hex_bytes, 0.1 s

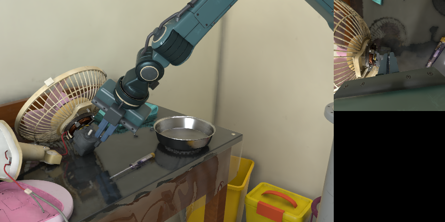R -125 370 833, -46 82 34, 83 54 -16, 5. Camera 426, 1 35 94, 100 -4 0

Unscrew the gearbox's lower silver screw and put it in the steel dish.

8008008008008025BFFFF
